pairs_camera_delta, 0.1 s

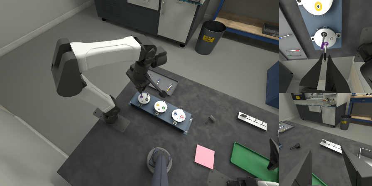R 542 179 489, -5 -65 76, 99 -15 -7, 75. L 10 -10 634, -17 37 91, -78 52 -35, 14. Camera 633, 0 -56 -83

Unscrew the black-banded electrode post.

R: position x=+0 y=+0 z=+0 | L: position x=+1 y=+0 z=+0 rotation rx=-0.1 ry=+12.3 rz=+18.3 grip=-1
